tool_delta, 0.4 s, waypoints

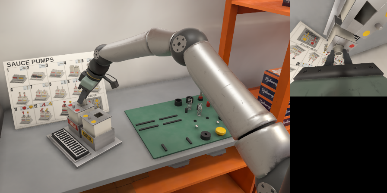R -258 498 890, -49 86 12, -23 0 -97, 27. Camera 1458, 0 48 88, 100 1 0

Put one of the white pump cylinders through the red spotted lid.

R498500497503501505489
